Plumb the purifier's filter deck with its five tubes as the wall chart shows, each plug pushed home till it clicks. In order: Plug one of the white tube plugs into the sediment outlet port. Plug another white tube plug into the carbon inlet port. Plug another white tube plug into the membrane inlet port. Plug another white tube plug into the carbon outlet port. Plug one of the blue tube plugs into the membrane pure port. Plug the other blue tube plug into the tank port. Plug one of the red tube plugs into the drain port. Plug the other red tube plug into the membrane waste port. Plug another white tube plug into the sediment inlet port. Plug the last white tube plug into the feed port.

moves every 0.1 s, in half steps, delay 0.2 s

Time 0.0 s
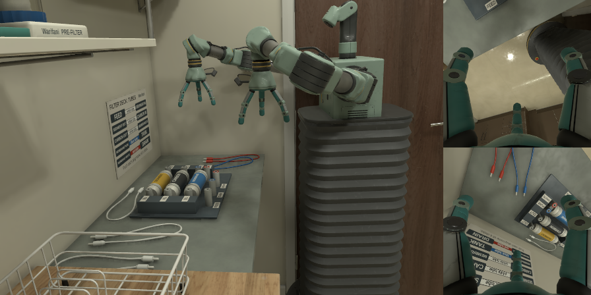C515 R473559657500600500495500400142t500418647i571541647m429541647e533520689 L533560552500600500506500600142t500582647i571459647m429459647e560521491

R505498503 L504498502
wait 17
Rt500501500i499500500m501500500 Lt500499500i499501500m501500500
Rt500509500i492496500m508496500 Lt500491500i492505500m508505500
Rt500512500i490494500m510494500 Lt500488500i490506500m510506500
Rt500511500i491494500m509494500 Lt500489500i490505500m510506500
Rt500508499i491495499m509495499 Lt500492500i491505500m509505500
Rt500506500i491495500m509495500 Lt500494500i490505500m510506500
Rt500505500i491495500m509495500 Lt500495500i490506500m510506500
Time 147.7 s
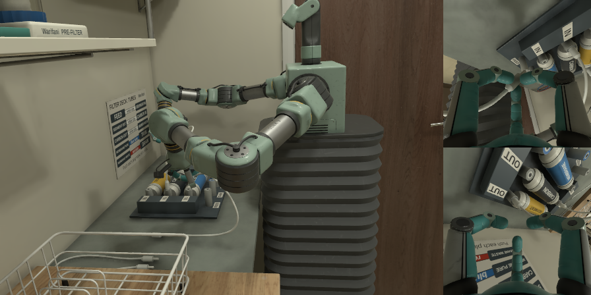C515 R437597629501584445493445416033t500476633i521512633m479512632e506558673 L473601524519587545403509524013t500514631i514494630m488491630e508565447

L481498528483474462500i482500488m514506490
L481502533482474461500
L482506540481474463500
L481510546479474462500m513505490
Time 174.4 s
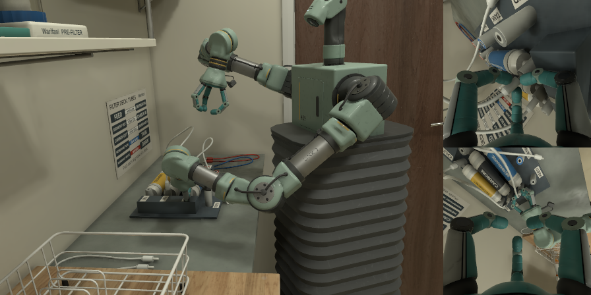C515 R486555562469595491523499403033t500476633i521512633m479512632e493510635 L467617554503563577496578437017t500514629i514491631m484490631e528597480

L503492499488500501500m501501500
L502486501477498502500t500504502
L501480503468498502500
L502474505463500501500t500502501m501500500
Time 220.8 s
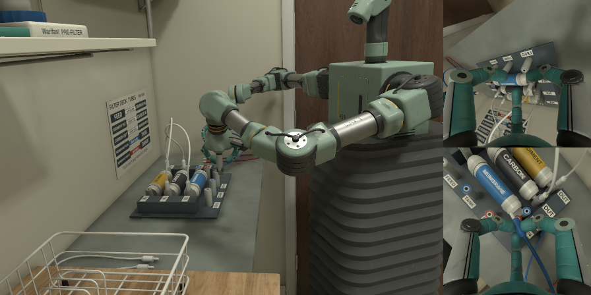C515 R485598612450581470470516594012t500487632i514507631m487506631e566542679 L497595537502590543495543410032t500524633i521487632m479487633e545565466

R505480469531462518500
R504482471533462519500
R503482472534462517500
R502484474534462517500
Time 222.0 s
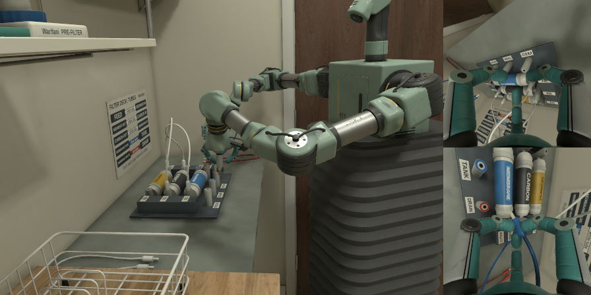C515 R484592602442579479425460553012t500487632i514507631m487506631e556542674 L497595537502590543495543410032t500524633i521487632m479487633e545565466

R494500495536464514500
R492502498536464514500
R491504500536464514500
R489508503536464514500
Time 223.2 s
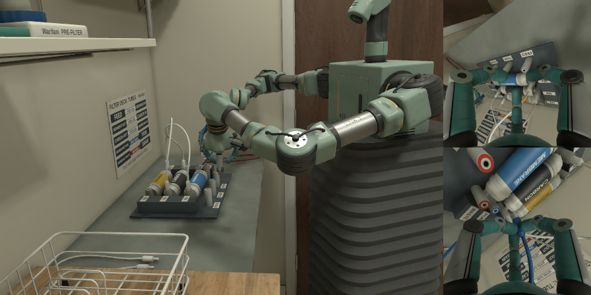C515 R477599605437577489427436474007t500492628i512507633m487501632e552544671 L497595537502590543495543410032t500524633i521487632m479487633e545565466

R475546541m512498494
R481534533505494503500t500495504i504501504m500505503
R490520520t500496504m499504503
Rt500497503m499504503
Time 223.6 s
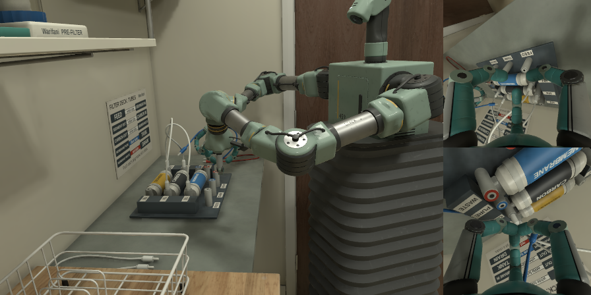C515 R472606612436576490432438461000t500493629i505504629m491500630e553545672 L497594537502590543495543410032t500524633i521487632m479487633e545565466

Rm500504502
Rm501502501
hold
hold
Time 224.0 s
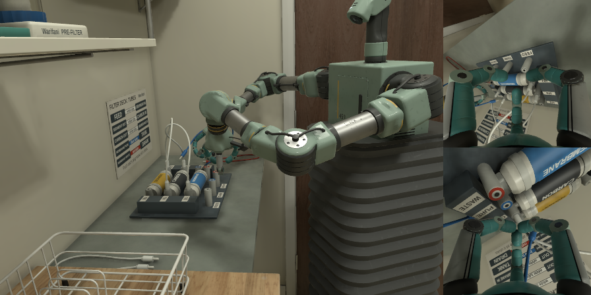C515 R471608614435576490433437460005t500490632i508505632m491506633e553546672 L497594537502590543495543410032t500524633i521487632m479487633e545565466

hold
Rm500499499
hold
hold
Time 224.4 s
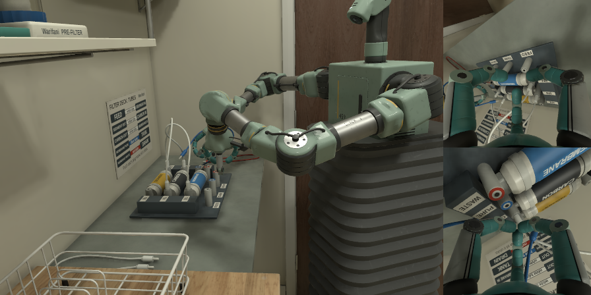C515 R471608614435576490433437460004t500490632i508505632m491506633e553546672 L497595537502590543495543410032t500524633i521487632m479487633e545565466

hold
hold
hold
hold
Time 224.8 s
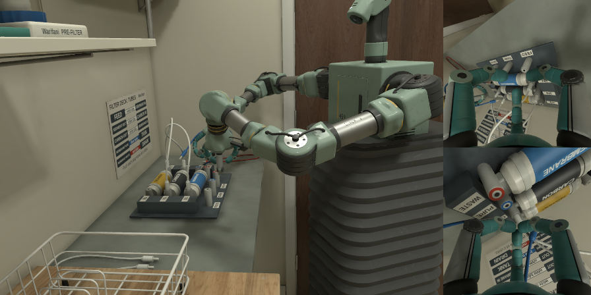C515 R471608614435576490433437460004t500490632i508505632m491505632e553546672 L497595537502590543495543410032t500524633i521487632m479487633e545565466

hold
hold
hold
Rm499501501
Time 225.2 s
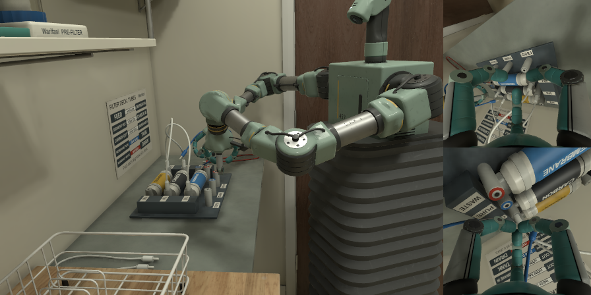C515 R471608614435576490433437460004t500490632i508505632m491505632e553546672 L497595537502590543495543410032t500524633i521487632m479487633e545565466

R503498499t500497500i504502500m496502501
R504504518503500499500t500488500i511506500m487507500
R507512539504502500500t500487501i512507500m484509499
R508518560510506498500t500490500m485509499
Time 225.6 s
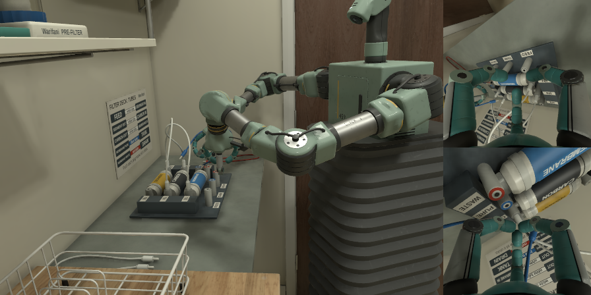C515 R471609614435576490433437460013t500485632i512507632m487507633e554546672 L497595537502590543495543410032t500524633i521487632m479487633e545565466

R508522572513508496500t500496500m490506499
R508524576520512492500
R508526576523514489500m498502500
R507526575528516485500m501500501
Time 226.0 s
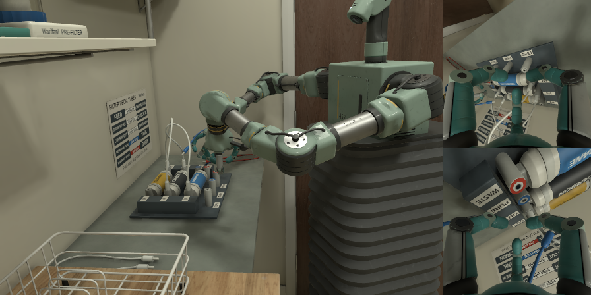C515 R472612623436577496431440459037t500476633i521512633m473515632e557546674 L497594537502590543495543410032t500524633i521487632m479487633e545565466

R507526575528518481500m503499501
R507526575530518477500m505497501
R506524577527518473500m505497501
R507524578524518470500m505497500
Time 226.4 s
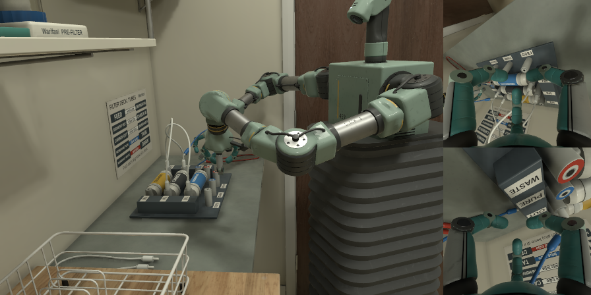C515 R473617636443581512423452458037t500476633i521512633m474515632e557546674 L497595537502590543495543410032t500524633i521487632m479487633e545565466

R507522578521518468500
R507522578516518468500
R509522579514518469500m501499500
R509520579509516469500
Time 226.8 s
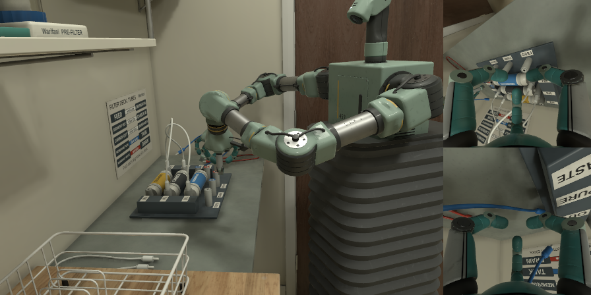C515 R474622650461588528412473461032t500476633i521512633m479512633e553547672 L497595537502590543495543410032t500524633i521487632m479487633e545565466

R511518580506514471500
R513514576501512476500e485498490
R514510570498510481500
R510504550497506487500
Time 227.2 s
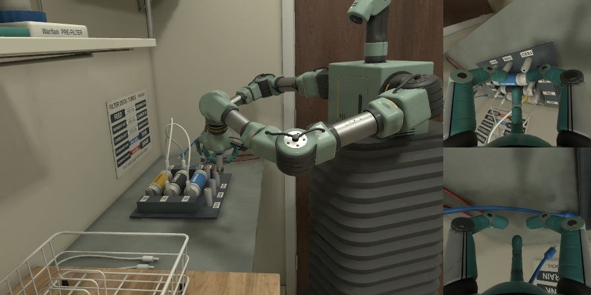C515 R476625661476591534406488467032t500476633i521512633m480512633e551547670 L497595537502590543495543410032t500524633i521487632m479487633e545565466

R508498529
Rm499501500
hold
hold
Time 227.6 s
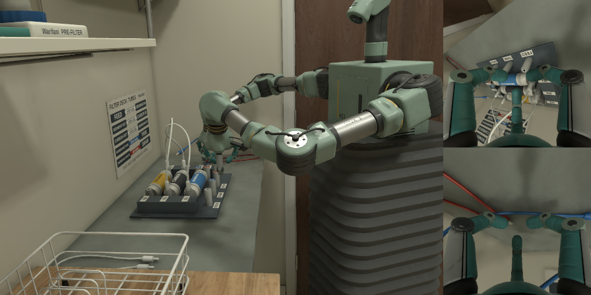C515 R477626669484593533405494470032t500476633i521512633m480511633e550547670 L497595537502590543495543410032t500524633i521487632m479487633e545565466

hold
hold
hold
hold
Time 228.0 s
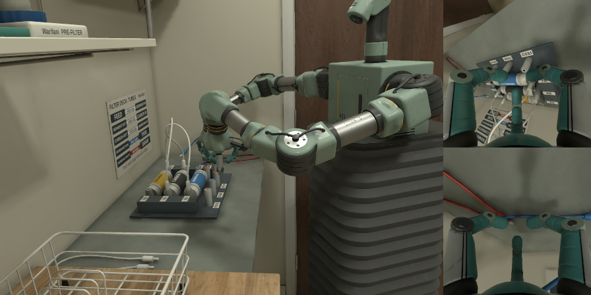C515 R477626669484593533405494471033t500476633i521512633m479512633e551547670 L497595537502590543495543410032t500524633i521487632m479487633e545565466

hold
hold
hold
hold
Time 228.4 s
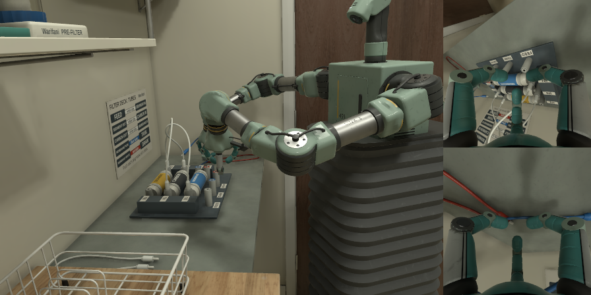C515 R477626669484593533405494471033t500476633i521512633m479512633e551547670 L497595537502590543495543410032t500524633i521487632m479487633e545565466

hold
hold
hold
hold
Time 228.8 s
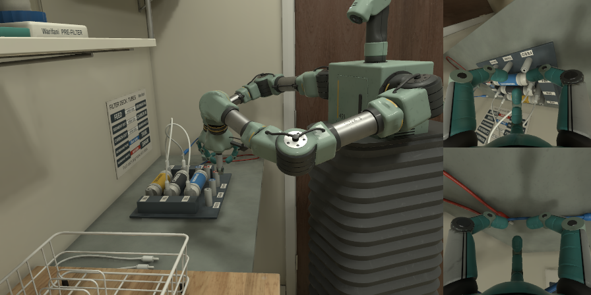C515 R477626669484593533405494471033t500476633i521512633m479512633e551547670 L497595537502590543495543410032t500524633i521487632m479487633e545565466

hold
hold
hold
hold
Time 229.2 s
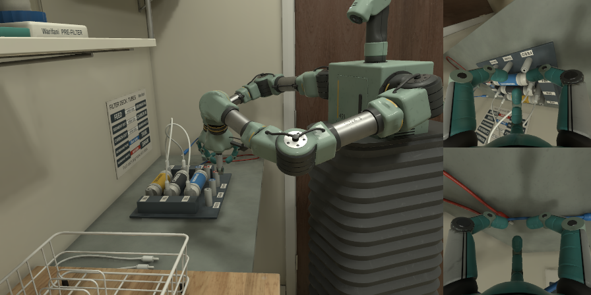C515 R477626669484593533405494471033t500476633i521512633m479512633e551547670 L497595537502590543495543410032t500524633i521487632m479487633e545565466

hold
hold
hold
hold
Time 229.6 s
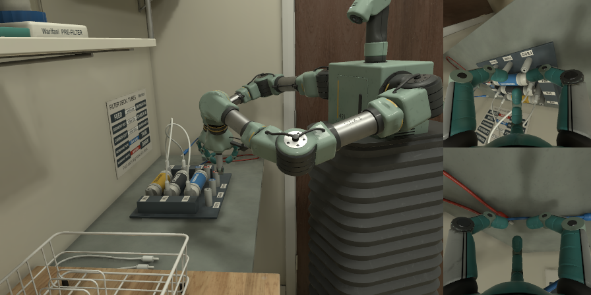C515 R477626669484593533405494471033t500476633i521512633m479512633e551547670 L497595537502590543495543410032t500524633i521487632m479487633e545565466

hold
hold
Rm499500499
hold
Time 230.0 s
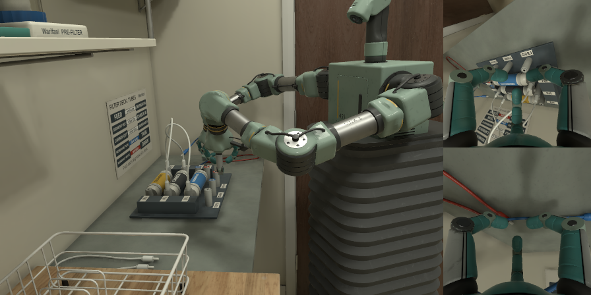C515 R477626669484593533405494471033t500476633i521512633m479512633e551547670 L497595537502590543495543410032t500524633i521487632m479487633e545565466

hold
hold
Rm500499501
hold
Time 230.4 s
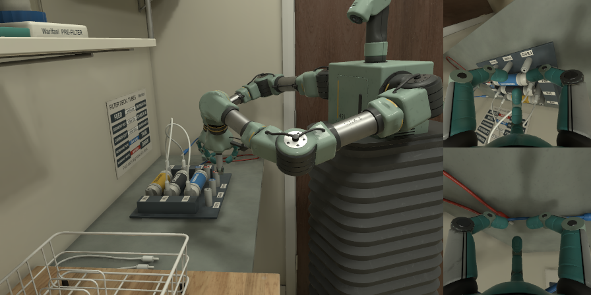C515 R477626669484593533405494471033t500476633i521512633m478512632e551547670 L497595537502590543495543410032t500524633i521487632m479487633e545565466

hold
hold
Rm501500500
Rm501501500
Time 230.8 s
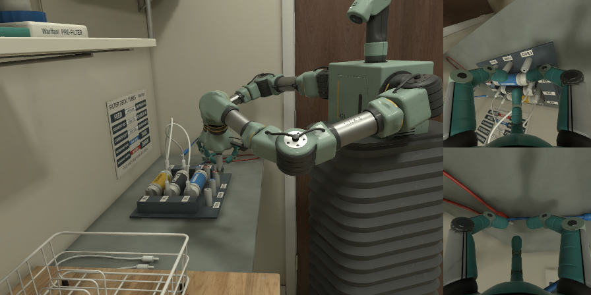C515 R477626669484593533405494471033t500476633i521512633m478511633e551547670 L497595537502590543495543410032t500524633i521487632m479487633e545565466

hold
hold
hold
hold
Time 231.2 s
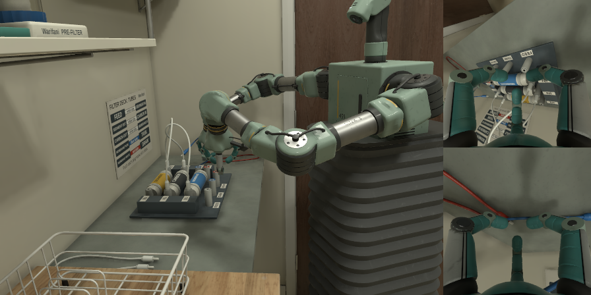C515 R477626669484593533405494471032t500476633i521512633m479512633e551547670 L497595537502590543495543410032t500524633i521487632m479487633e545565466

hold
hold
hold
Rm499500500
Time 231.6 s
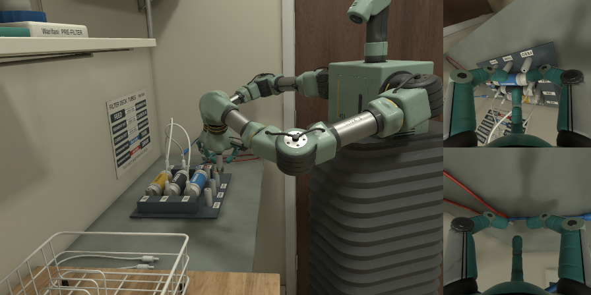C515 R477626669484593533405494471032t500476633i521512633m479512633e551547670 L497595537502590543495543410032t500524633i521487632m479487633e545565466

hold
hold
hold
hold
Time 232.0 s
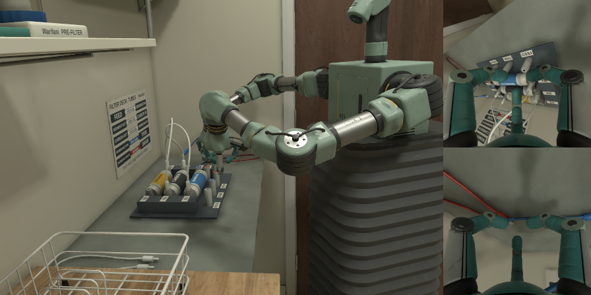C515 R477626669484593533405494471033t500476633i521512633m479512633e551547670 L497595537502590543495543410032t500524633i521487632m479487633e545565466

R506500510493496496500
R512502520486490493500
R515504528480486487500
R514502525475484487500
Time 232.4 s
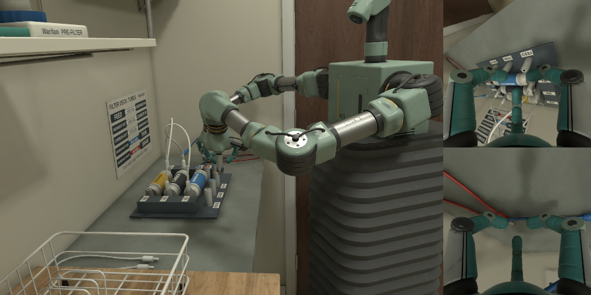C515 R477627670484593532405495470033t500476633i521512633m479512633e551547670 L497595537502590543495543410032t500524633i521487632m479487633e545565466

R511502522474484485500
R511500519474484485500
R509500518474484485500
R509500518472482484500m501500500
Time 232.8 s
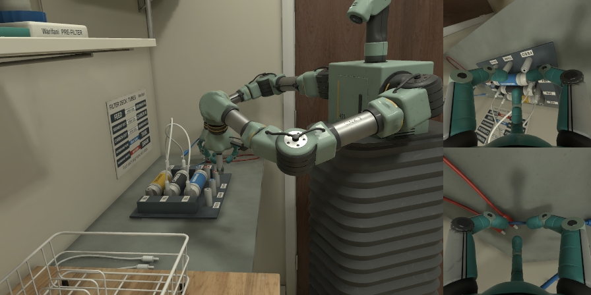C515 R479628674490598518407497463033t500476633i521512633m479512633e553547672 L497594537502590543495543410032t500524633i521487632m479487633e545565466

R511498519473482482500
R515494519475484483500
R520482517479486485500
R527470514484488487500
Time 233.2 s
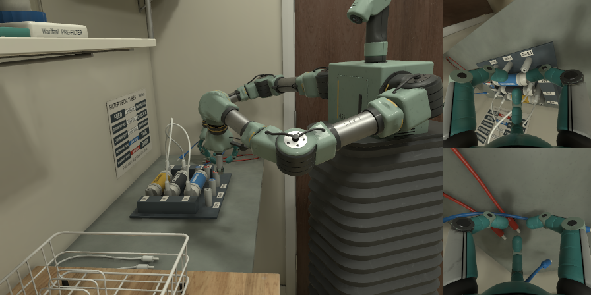C515 R481629677499600502412500453032t500476633i521512633m479512633e550548669 L497595537502590543495543410032t500524633i521487632m479487633e545565466

R529454506488492492500
R530444498
R528440489
R524444488
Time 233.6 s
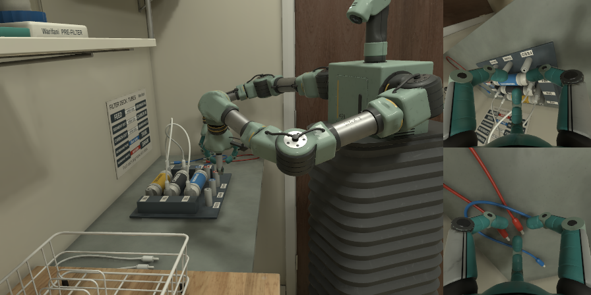C515 R484624678505600494414501449032t500476633i521512633m479512633e550548669 L497595537502590543495543410032t500524633i521487632m479487633e545565466

R519458489
hold
R506488496
hold
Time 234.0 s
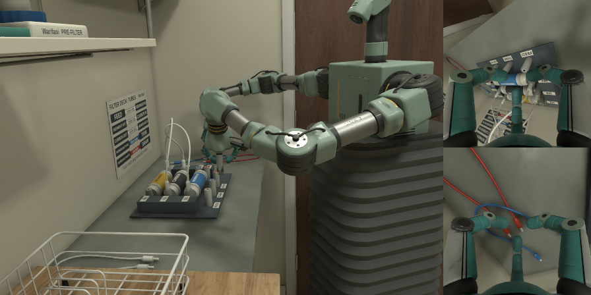C515 R488617677505600494414501449032t500476633i521512633m479512633e554545673 L497594537502590543495543410032t500524633i521487632m479487633e545565466

hold
hold
R502494496500510500500
R498492495501520503500
R495490493498532504500
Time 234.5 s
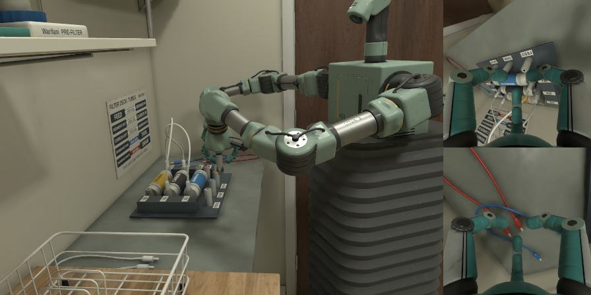C515 R488616677505600494414501449032t500476633i521512633m479512633e555544673 L497595537502590543495543410032t500524633i521487632m479487633e545565466

R492488494498542504500
R492488494498548504500
R490490493497550505500
R489490490495552504500
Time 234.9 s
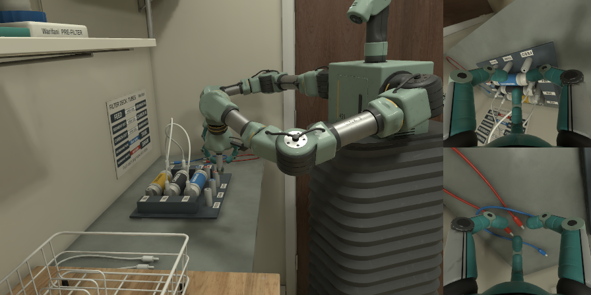C515 R486615676503600493407500464032t500476633i521512633m479512633e555544673 L497595537502590543495543410032t500524633i521487632m479487633e545565466

R489492490495552504500
R488492489494552504500
R488494489494552504500
R488494489494550504500
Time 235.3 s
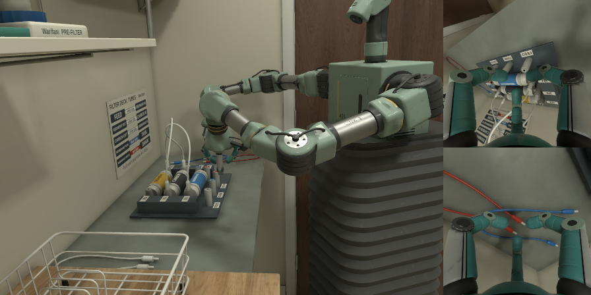C515 R484615675498600490400497491032t500476633i521512633m479512633e555544673 L497595537502590543495543410032t500524633i521487632m479487633e545565466

R486494488495550502500
R485494490495550502500
R483496489492552503500
R483496489492552503500e486496493
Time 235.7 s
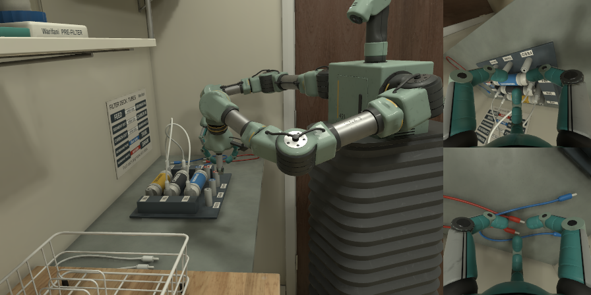C515 R482614673494599488402496519032t500476633i521512633m479512633e556544673 L497595537502590543495543410032t500524633i521487632m479487633e545565466

R484496487490552502500
R482496486490550502500
R482496486490550502500
R482498486490550502500
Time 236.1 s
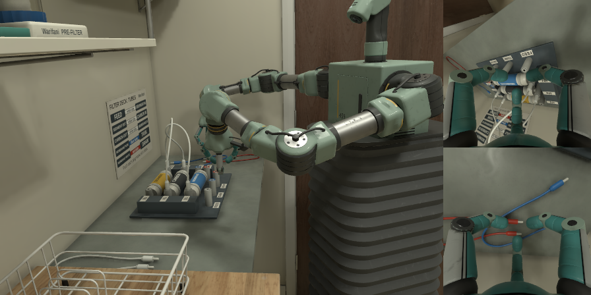C515 R478614672489598486411497545032t500476633i521512633m479512633e555543673 L497594537502590543495543410032t500524633i521487632m479487633e545565466

R482498486489550499500
R482498486489550499500
R480498487488550501500
R480498486487552500500
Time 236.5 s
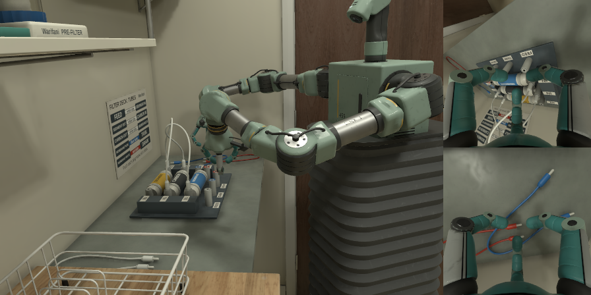C515 R475614670485598484426500568032t500476633i521512633m479512633e554543672 L497595537502590543495543410032t500524633i521487632m479487633e545565466

R480498486487550500500
R480498486487550500500
R480500486487550500500
R480500487485550499500
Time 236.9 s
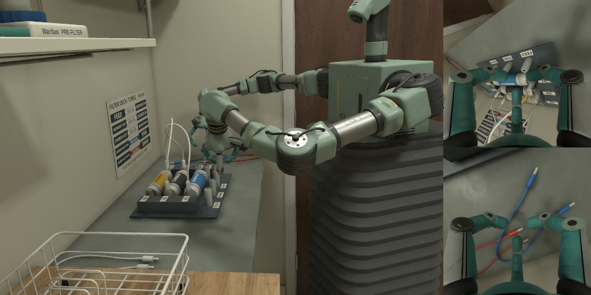C515 R471615668481597482448505585032t500476633i521512633m479512633e552544671 L497595537502590543495543410032t500524633i521487632m479487633e545565466

R480500487485550499500
R478500486483550498500
R479500485483548498500
R479500485483548498500e476500485
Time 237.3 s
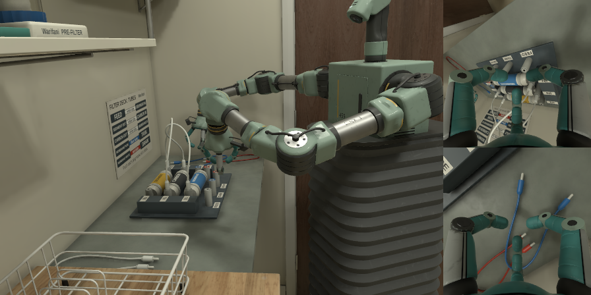C515 R467615666476595480476514596032t500476633i521512633m479512633e550544670 L497595537502590543495543410032t500524633i521487632m479487633e545565466

R480500486483548498500
R480500486483548498500
R482502486481548497500
R480502486481548497500
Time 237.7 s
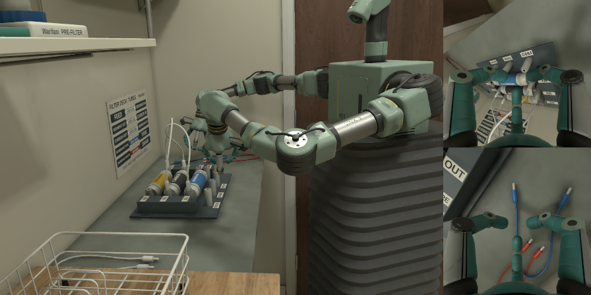C515 R463616664473594478498522597032t500476633i521512633m479512633e549544669 L497595537502590543495543410032t500524633i521487632m479487633e545565466

R480504486481548497500
R480504486481548497500
R482506486480548494500
R484506487478548495500
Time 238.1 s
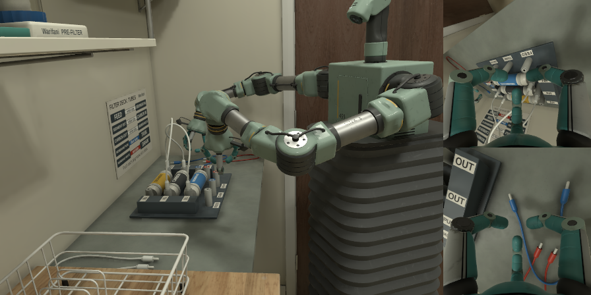C515 R459617662468592476523532592032t500476633i521512633m479512633e547545668 L497594537502590543495543410032t500524633i521487632m479487633e545565466

R484508487478548495500
R484510487478546495500
R484512487478546495500
R486512488478544495500
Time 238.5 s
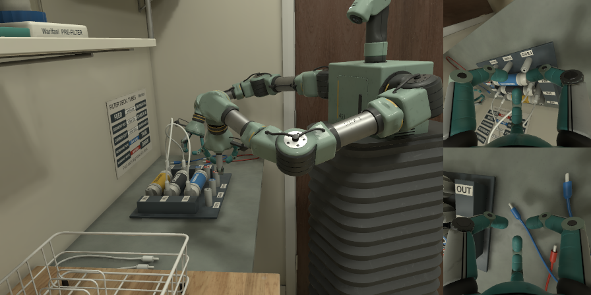C515 R456619661464590475547541578032t500476633i521512633m479512633e546546667 L497595537502590543495543410032t500524633i521487632m479487633e545565466

R488514489478544495500
R489518490480538494500
R491522491484532496500
R491532491490522497500
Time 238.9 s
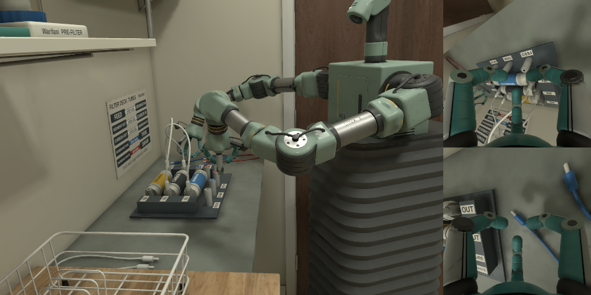C515 R453621659461588473565548559032t500476633i521512633m479512633e544547665 L497595537502590543495543410032t500524633i521487632m479487633e545565466

R493538492
R496530494
hold
hold
